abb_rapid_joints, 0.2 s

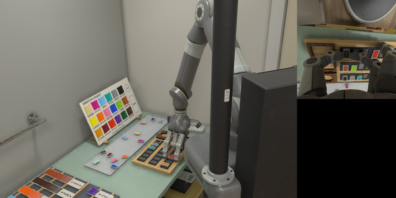R joints 6 41 14 124 -25 22 -116, 474 63 28, -4 5 -100, -69 73 6, 14, tips 0 -20 157, 30 101 172, 0 18 160, -30 101 173. Torso joints 772. Base. Camera -659 500 843, 88 -23 -41, -28 -96 -6
MoveAbsJ [5.9,40.7,14.0,123.9,-24.8,22.0,-115.7], vmax, fine, tool0;
g_MoveTo 13.9;
Set_thumb [0.0,-19.7,157.3];
Set_index [30.3,100.9,172.2];
Set_middle [0.0,17.5,159.5];
Set_ring [-30.3,100.7,173.3];
Set_torso [771.9];
Set_base [0.0,0.0,0.0];

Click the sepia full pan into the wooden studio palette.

MoveAbsJ [5.9,39.2,14.3,124.2,-24.9,23.2,-115.7], vmax, fine, tool0;
g_MoveTo 17.6;
Set_thumb [0.0,-21.4,157.3];
Set_index [30.3,100.9,173.4];
Set_middle [0.0,19.3,159.5];
Set_ring [-30.3,100.4,173.5];
